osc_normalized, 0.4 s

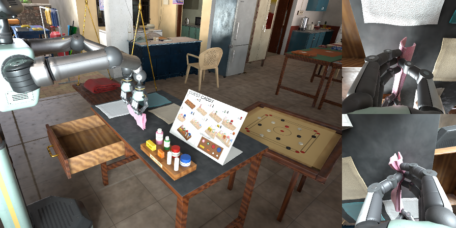R 651 -134 928, 0 -2 -100, -100 7 0, 1, tips 0 -1 141, 23 11 144, 0 18 147, -23 11 144. L 660 38 930, 1 0 -100, 100 -6 1, 0, tips 0 7 142, 23 -4 143, 0 -11 147, -23 -1 145. Base. Camera -5 -1254 1565, 56 70 -45, 79 -61 4

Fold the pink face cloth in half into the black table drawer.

[-0.168, 0.118, 0.112, 0.001, -0.002, 0.007, 1.00, 0.000, 0.000, 0.000, 0.000, 0.000, 0.000, 0.000, 0.000, 0.000, 0.000, 0.000, 0.000, -0.180, 0.125, 0.107, 0.000, -0.008, 0.017, 1.00, 0.000, -0.007, -0.001, 0.000, 0.006, -0.002, 0.000, 0.014, -0.002, 0.000, 0.000, 0.000, 0.000, 0.000, 0.000]
